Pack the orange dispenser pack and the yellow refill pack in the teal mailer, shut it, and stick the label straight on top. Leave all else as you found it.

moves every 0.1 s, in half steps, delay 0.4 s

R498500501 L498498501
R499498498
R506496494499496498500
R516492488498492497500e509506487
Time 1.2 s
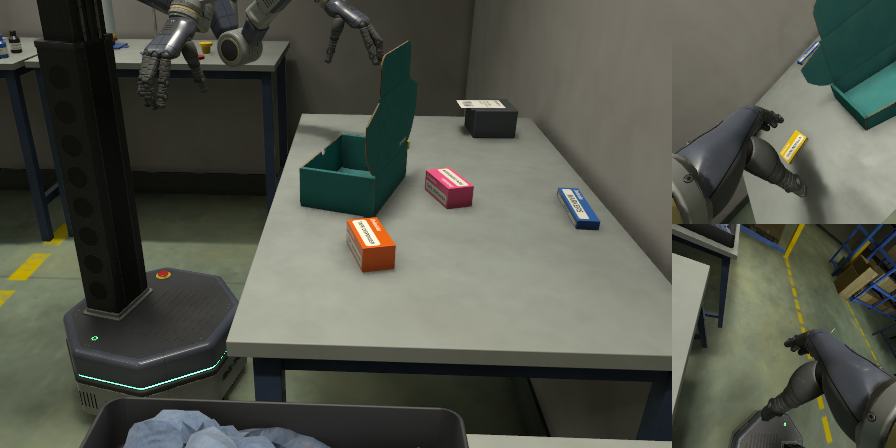C526 R429574539509600499447504415096t515488623i521606624m504606625r487607622l472604602e417547634 L511573621503600494406504534096t515512623i521394624m504394625r487393622l472396602e438574667

R527486478496488493500e513512475
R538480466495480492500e519514467
R547476458492474491500e522516460
R553468452490470492500e523520454 L497500499
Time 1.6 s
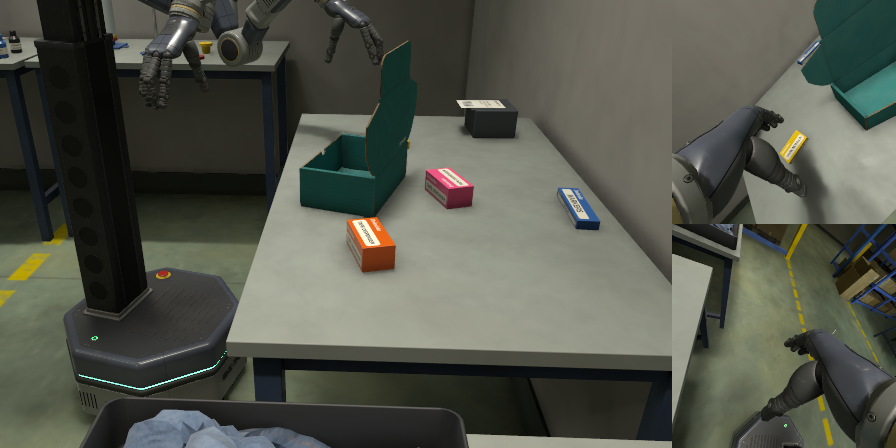C526 R431573538510599498450504414096t515488623i521606624m504606625r487607622l472604602e418547633 L511573621502600494406504534096t515512623i521394624m504394625r487393622l472396602e438574667

R558460446486466492500e523524443
R562454441481460496500e520528435
R563452439476454499500e516530428
R565450438473452503500e512532421
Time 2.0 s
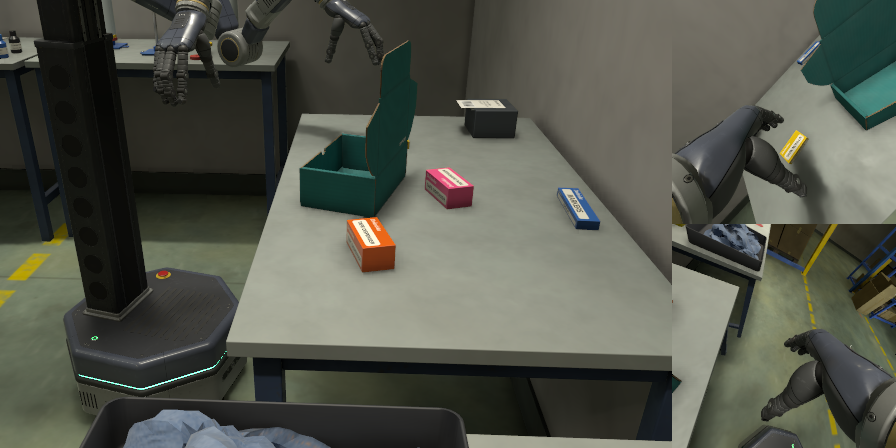C526 R442568529517598495467501406096t515488623i521606624m504606625r487607622l472604602e423551624 L511573621502600494406504534096t515512623i521394624m504394625r487393622l472396602e438574667

R563450439470448509500e506532416
R558456442466446514500e498532411
R554466447467444519500e489536412
R551478453466444524500e481534410
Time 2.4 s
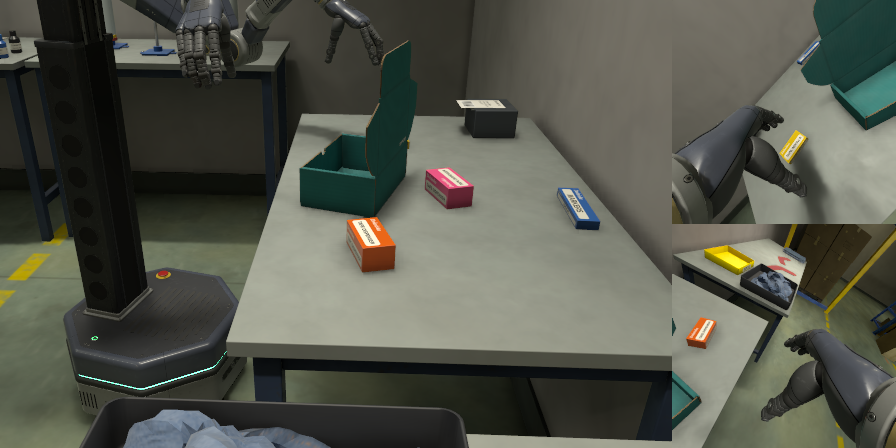C526 R457557515520597485500485401096t515488623i521606624m504606625r487607622l472604602e427557609 L511573621502600494406504534096t515512623i521394624m504394625r487393622l472396602e438574667

R546492457465444527500e471534414
R539508461467444530500e463532419
R532526468469446534500e456530424
R525542472474446533500e452528431
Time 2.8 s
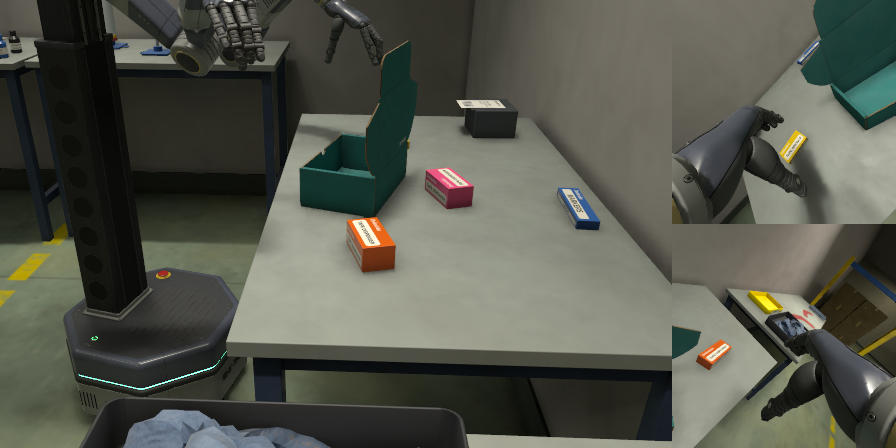C526 R470550502514594469544466417096t515488623i521606624m504606625r487607622l472604602e425564589 L511573621502600494406504534096t515512623i521394624m504394625r487393622l472396602e438574667

R515556476478448533500e449526438
R507566481483452532500e445524447
R500576486488456529500e445522454
R494578490490460525500e446518463
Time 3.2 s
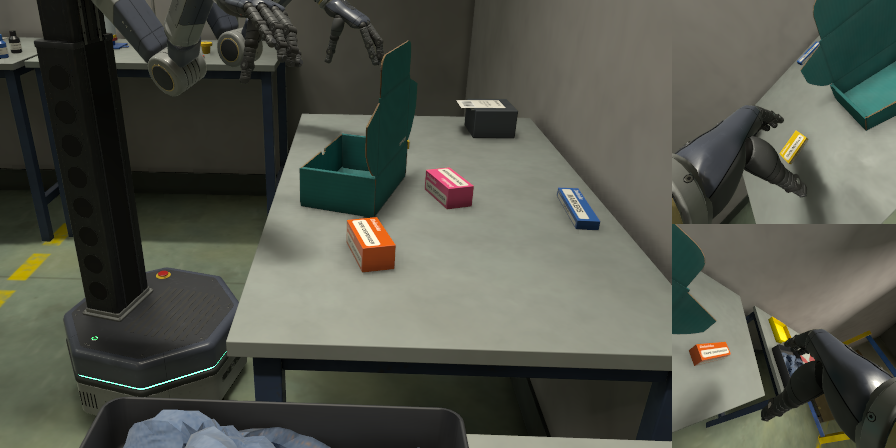C526 R477555493507588453581467452096t515488623i521606624m504606625r487607622l472604602e416570572 L511573621502600494406504534096t515512623i521394624m504394625r487393622l472396602e438574667

R488576496492462521500e450516473
R486572500496466517500e454514480
R482566502500472514500e460512483
R482558505500476512500e465508487
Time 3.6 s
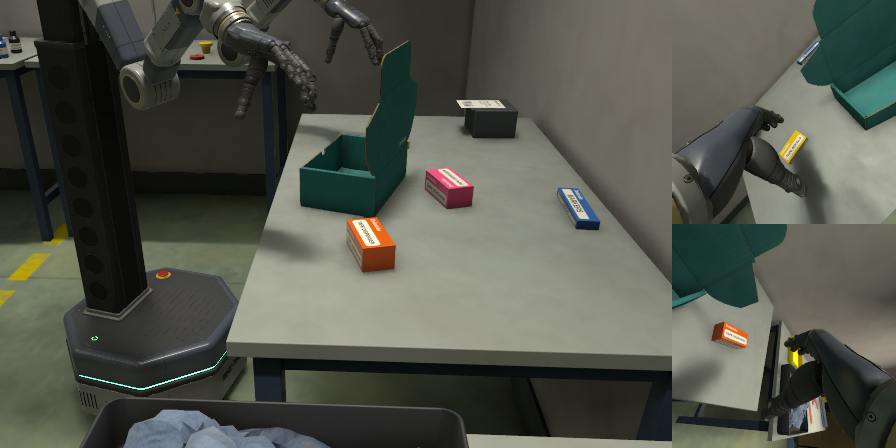C526 R478571489505583445598485486096t515488623i521606624m504606625r487607622l472604602e404575562 L511573621502600494406504534096t515512623i521394624m504394625r487393622l472396602e438574667

R484548505501482509500e473506491
R487538506502486506500e480504494
R490526506500490504500e485504495
R493514504501494502500
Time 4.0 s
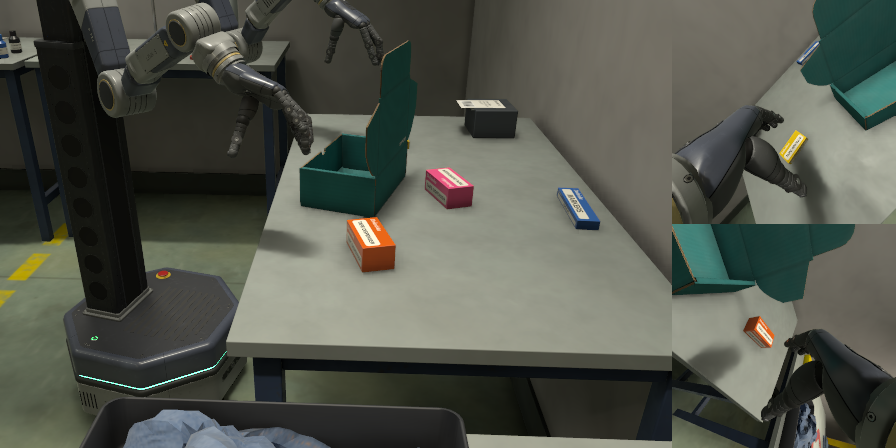C526 R475586489507583445600497509096t515488623i521606624m504606625r487607622l472604602e395578558 L511573621502600494406504534096t515512623i521394624m504394625r487393622l472396602e438574667

hold
hold
hold
hold
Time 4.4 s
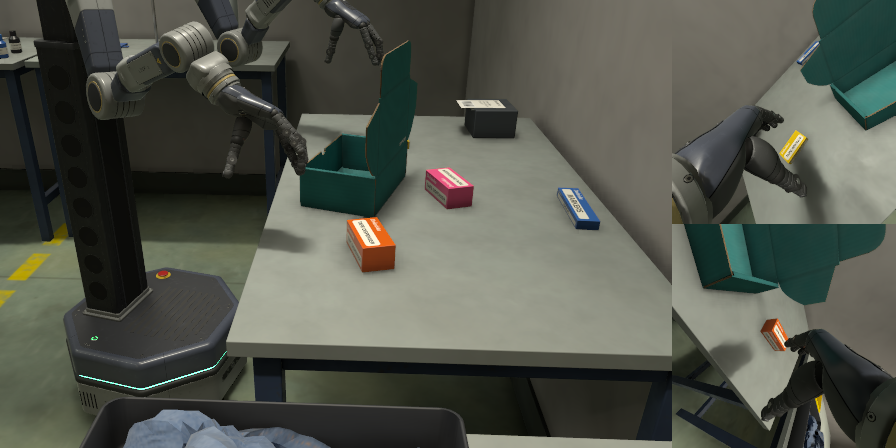C526 R473593490509584446599500517096t515488623i521606624m504606625r487607622l472604602e391579557 L511573621502600494406504534096t515512623i521394624m504394625r487393622l472396602e438574667

hold
R498496504
R498494504
R498496504
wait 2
B502498501
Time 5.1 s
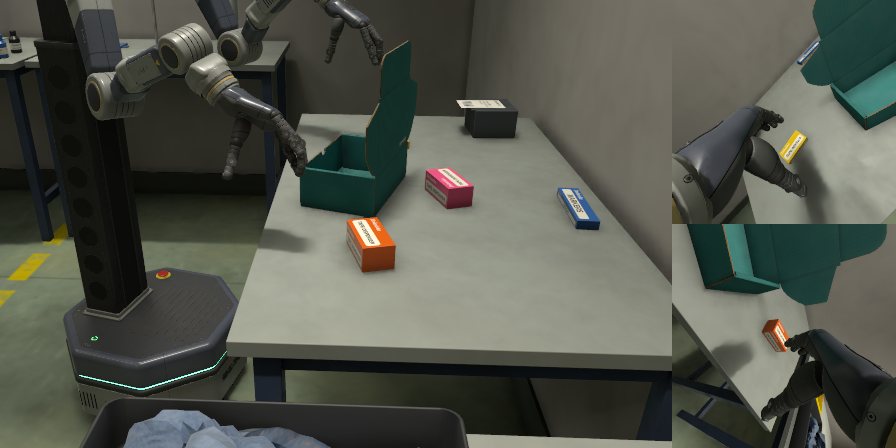C526 R473593490509584447599500517096t515488623i521606624m504606625r487607622l472604602e391579557 L511573621502600494406504534096t515512623i521394624m504394625r487393622l472396602e438574667

B511491503
B523481506
B533473509
B539468511
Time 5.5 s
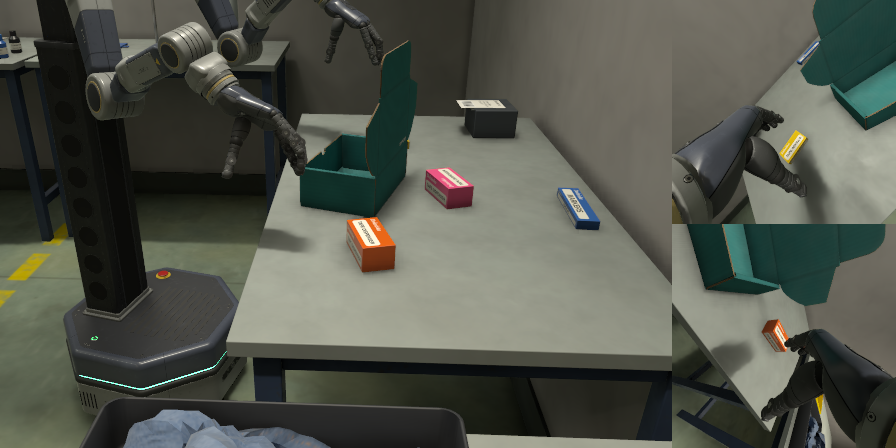C526 R473593490509584447599500517096t515488623i521606624m504606625r487607622l472604602e391579557 L511573621503600494406504534096t515512623i521394624m504394625r487393622l472396602e438574666

B541466511
B538468510
B530475508
B520484506
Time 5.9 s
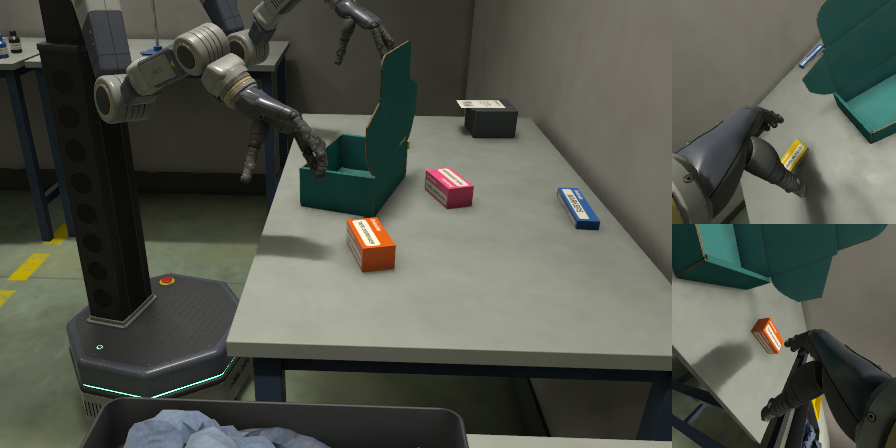C526 R486593479510584447598500519096t515488623i521606624m504606625r487607622l472604602e403579544 L522573610503600494405504531096t515512623i521394624m504394625r487393622l472396602e447574654

hold
hold
hold
hold
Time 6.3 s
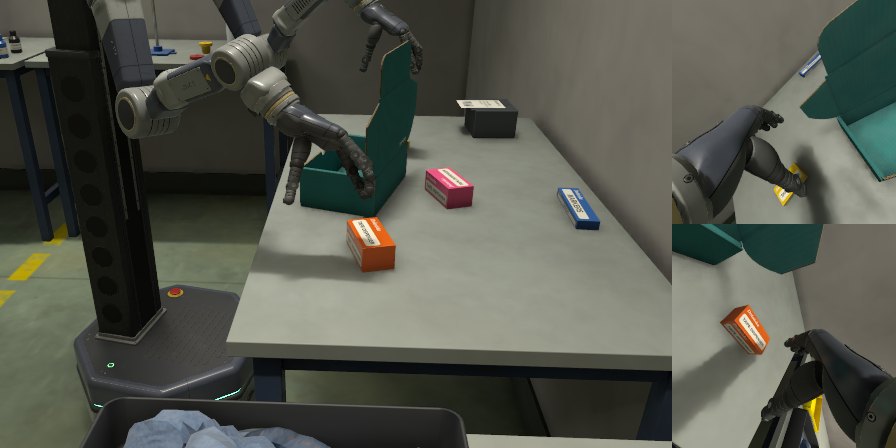C526 R501594466512584448598500522096t515488623i521606624m504606625r487607622l472604602e416579530 L533573598503600495404504529096t515512623i521394624m504394625r487393622l472396602e457574641

hold
hold
hold
hold
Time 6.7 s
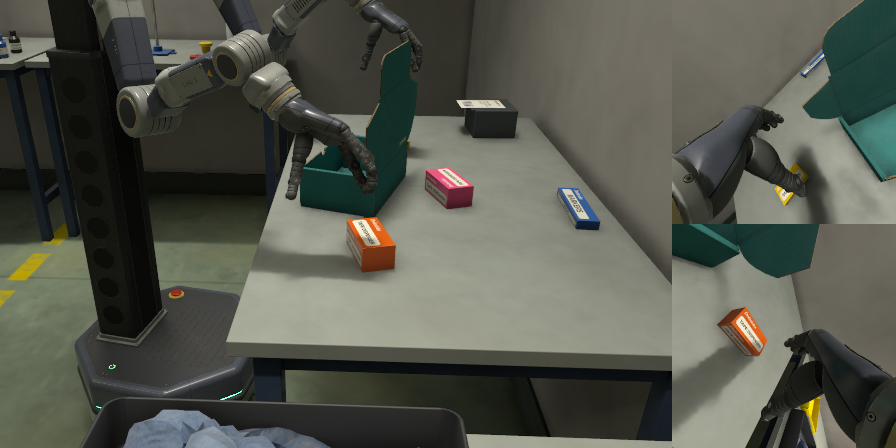C526 R500592468512584447598500522096t515488623i521606624m504606625r487607622l472604602e416579530 L532572600503600494404505529096t515512623i521394624m504394625r487393622l472396602e457574642

hold
hold
R508508512t500504501i500496501m500496500r500496500l500497502 L501512509507496500500t500496501i500504501m500504500r500504500l500503502
R519518523t500512501i500488501m500488500r500488500l500491505 L505530518513492499500t500489501i500512501m500512500r500512500l500509505
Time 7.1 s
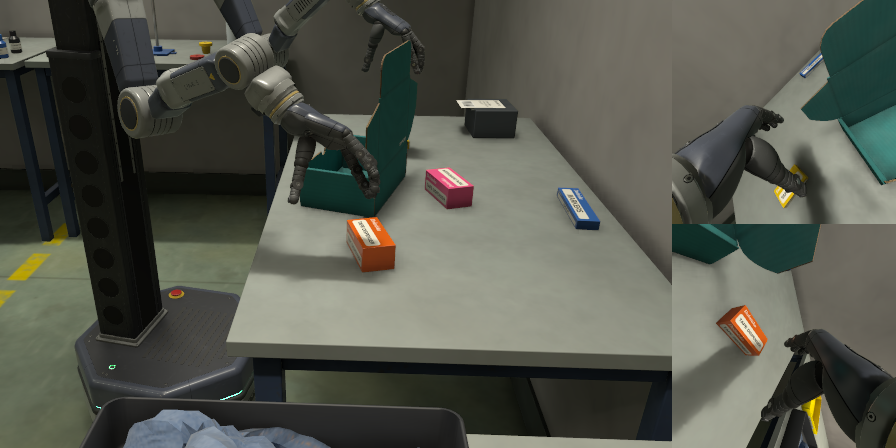C526 R501593467512584447598500522096t515488623i521606624m504606625r487607622l472604602e416579530 L533573599503600495404504529096t515512623i521394624m504394625r487393622l472396602e457574641

R530528536t500511501i500488501m500488500r500488500 L506544527519486500500i500512501m500512500r500512500
R537534543t500508500i500490500m500489500r500489500l501491504 L505552535523482499500t500492500i500510500m500511500r500511500l501509504
R539536546t500510501i500496500m500498500l501496502 L505556535528482499500t500490501i500503500m500502500l501504502
R534532542t500503500m500497500l500499500 L507558533528482499500t500497500i500502500m500503500l500501500
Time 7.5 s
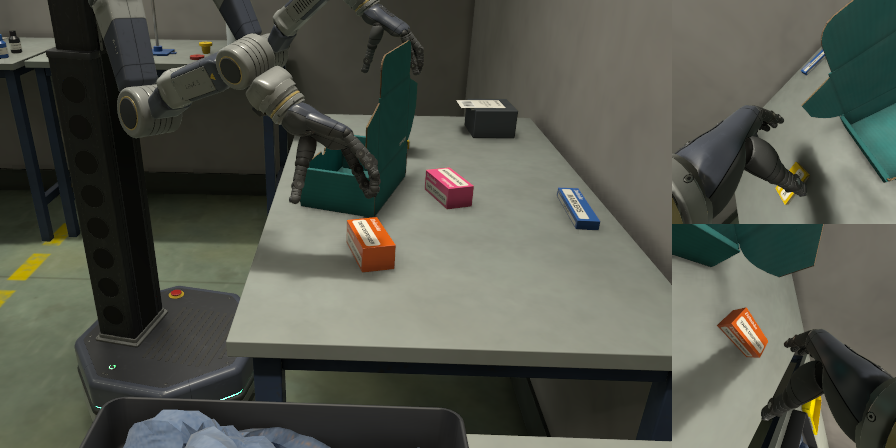C526 R503595469512584447598500522094t515492624i521601625m504602625r488602622l472601604e416579531 L533576601503600500404503526094t515508624i521399625m504398625r488398622l472399604e456575642

R526526533t500511500i500495500m500497500l500499500 L506558536528482499500t500488501i500505501m500503500l500501500
R517516523t501520499i500489500m500493500 L506558536528482499500t501479499i500511500m500507500
R508506512499500498500t500498500i500501500m500499500 L508558535528482499500t500497500i500501500m500501500
Ri500504500 L508558535528482499500t500508499i500496499
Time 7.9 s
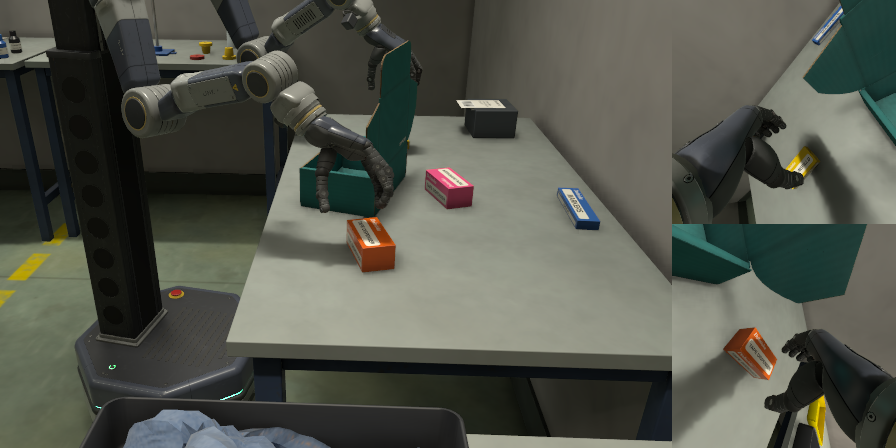C526 R511603478512584447598500522073t515504625i521591626m504593625r488591622l473593608e417580534 L535588609502598520401499513073t515496625i521408626m504407625r488408622l473407608e454577643

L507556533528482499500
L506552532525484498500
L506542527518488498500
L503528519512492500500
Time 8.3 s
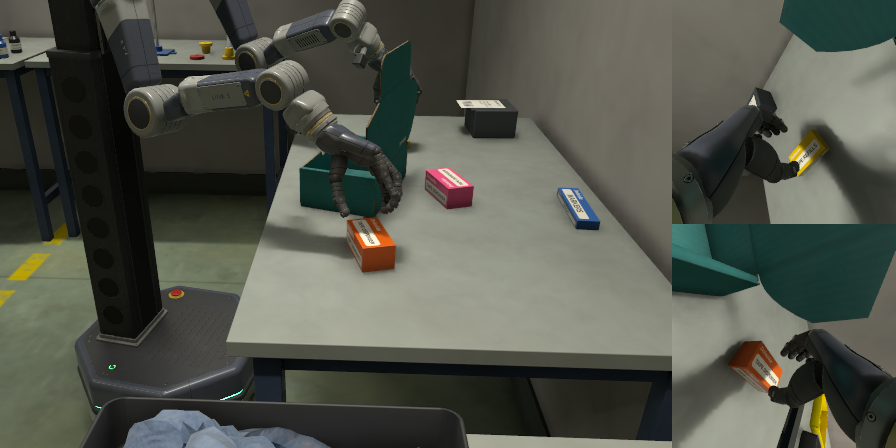C526 R514605481512584447598500522066t515509625i521589626m504590625r488591622l473589609e417581536 L537601618498591540400498498062t515489625i521412626m504411625r488409622l473411609e453577644

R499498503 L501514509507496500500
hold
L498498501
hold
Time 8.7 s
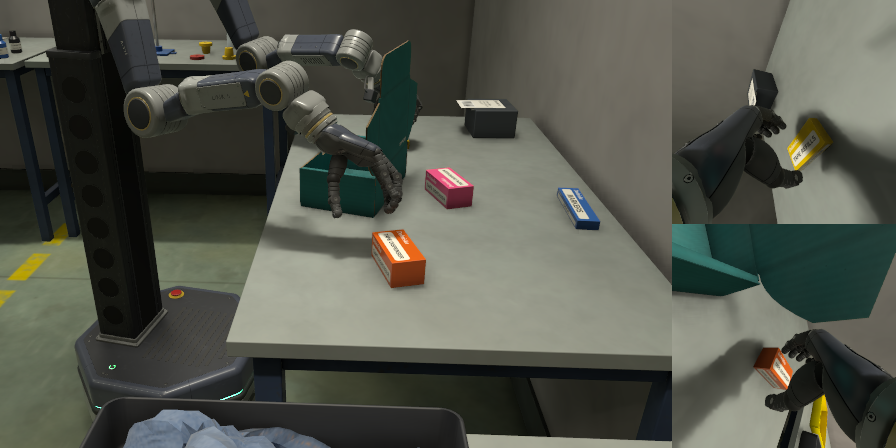C526 R514605481512584447598500522072t515503625i521590626m504591625r488591622l473589609e417581536 L538611624494584553401500488072t515496624i521409625m504410625r488409622l473411609e454576643

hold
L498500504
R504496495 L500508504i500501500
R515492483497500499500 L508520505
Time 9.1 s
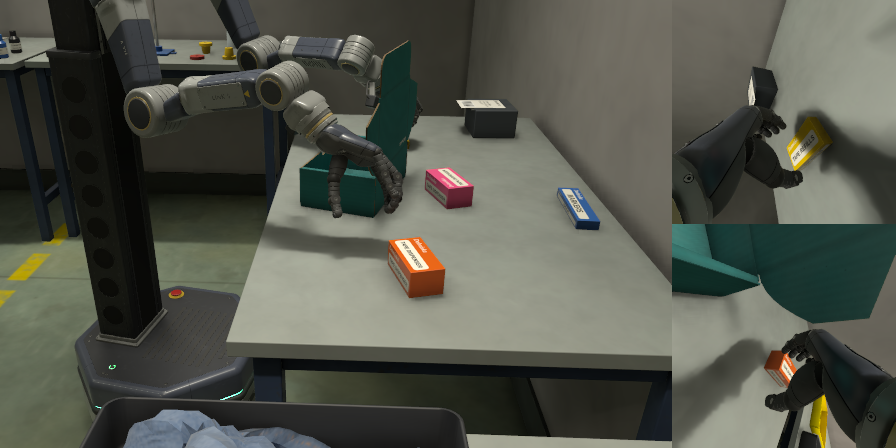C526 R514605481512584447598500522072t515503625i521590626m504591625r488591622l473589609e417581536 L538611624493584554401500488072t515497624i521409625m504410625r488409622l473411609e454576643

R532490468494500499500 L510530508
R548494456493500500500 L507536515
R557500447492500498500 L501534516
R560508441491498496500 L499526513
R549522447493498497500 L497516507
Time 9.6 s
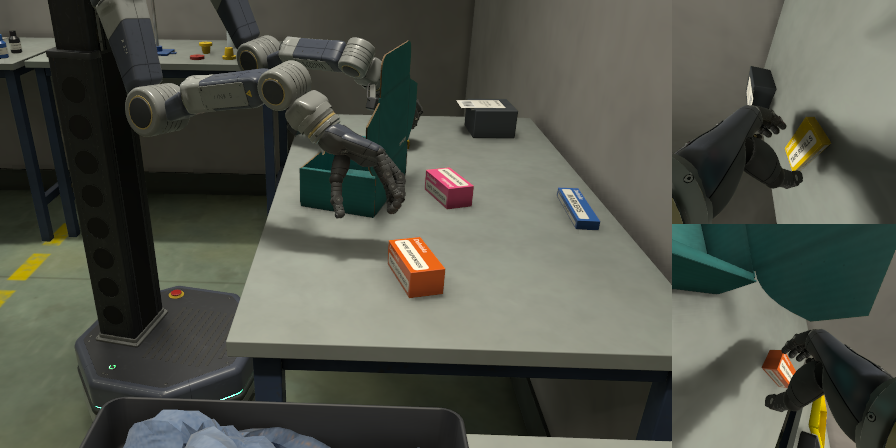C526 R516605478512583446598500522072t515503625i521590626m504591625r488591622l473589609e421578533 L539614625493584554401500488072t515497624i521410625m504410625r488409622l473411609e455576643

R530538462496500498500 L497506502
R514544477
R505540485
R502534492
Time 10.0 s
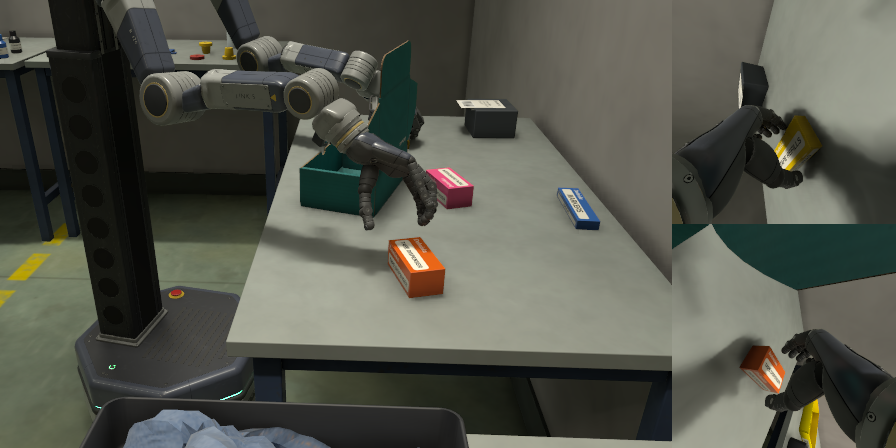C526 R529606466513580441597500522072t515503625i521590626m504591625r488591622l473589609e432568525 L540621627493584554401500488072t515497624i521410625m504410625r488409622l473411609e454577644

R500528496
R498518497
hold
hold
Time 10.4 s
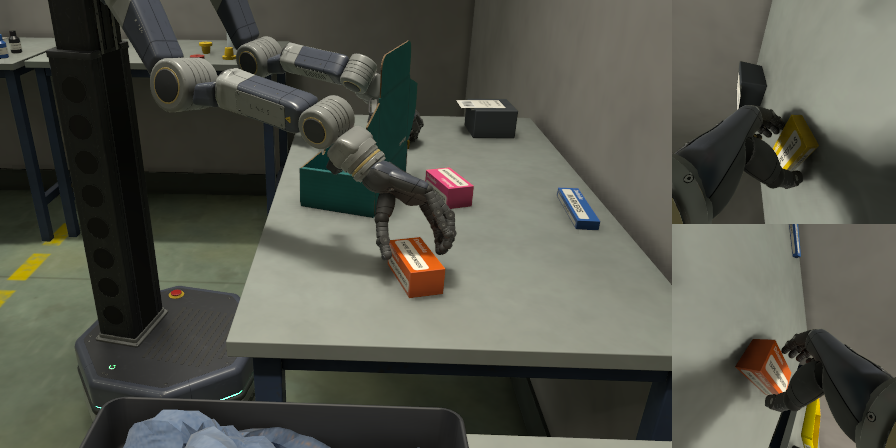C526 R533615460513579440598500522072t515503625i521590626m504591625r488591622l473589609e436564523 L540622627493584554401500488072t515497624i521410625m504410625r488409622l473411609e454577644

hold
Rt500503500i500496500m500495500r500495500l499497500 Lt500494500i500506500m500505500r500505500l499503500
Rl499497500 Ll499503500
Rt500503500i500496500m500495500r500495500l499498500 Lt500494500i500506500m500505500r500505500l499502500
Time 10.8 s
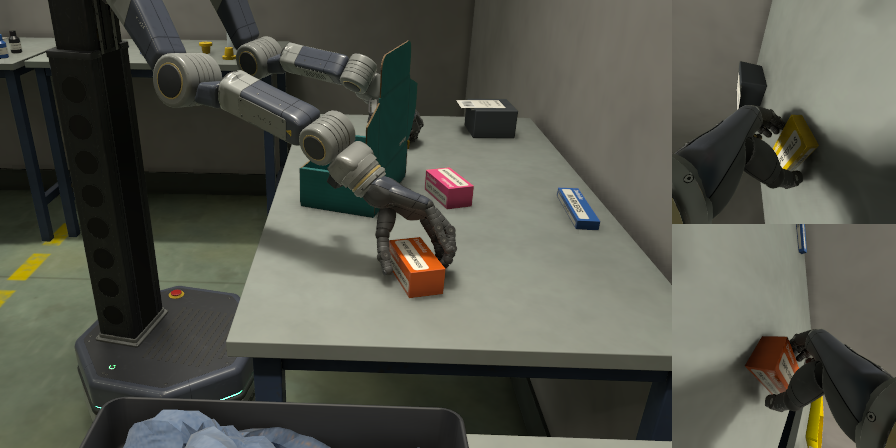C526 R533619459514579440598500522072t515503625i521590626m504591625r488591622l473589609e436563522 L540622627493584554401500488072t515497624i521410625m504410625r488409622l473411609e454577644

Rt500503500i500496500m500495500r500495500l499501499 Lt500495500i500506500m500505500r500505500l499499499
Rt500503500i500496500m500495500r500495500l499503498 Lt500495500i500506500m500505500r500505500l499497498
Rt500503500i500496500m500495500r500495500l499505498 Lt500495500i500505500m500505500r500505500l499495498
Rt500504500i500496500m500495500r500495500l499508498 Lt500496500i500505500m500505500r500505500l499492498
Ri500495500m500495500r500495500 Lt500501500i501505500m500505500r500505500
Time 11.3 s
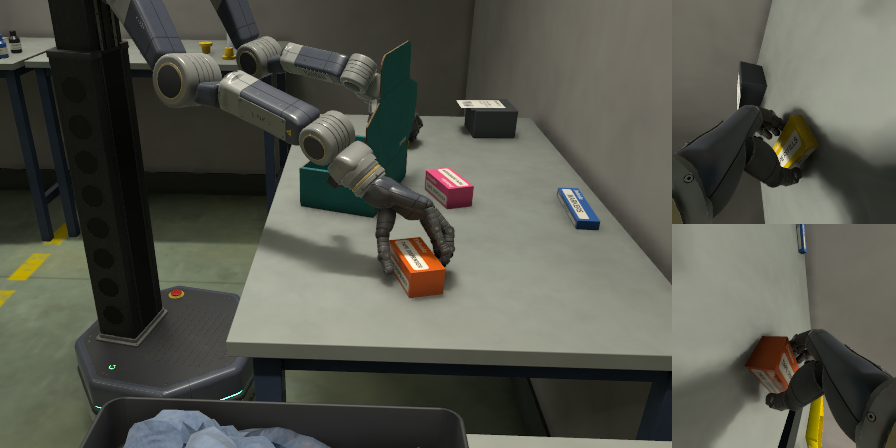C526 R533619459514579440598500522065t515506625i521586626m504586625r488586622l473583611e436563522 L540622627493584554401500488061t515491624i521416625m504415625r488414622l473417611e454577644

Rt500504500i500495500m500495500r500495500 Li501500500m500505500r500505500
Rt500504500i500495500m500495500r500495500 Lt500493500i500502500m500501500r500505500
Rt500499500i500495500m500500499r500495500 Lt500485499i500504500
Ri500494500m500501500r500500499 Lt501479497i500507499m500501499
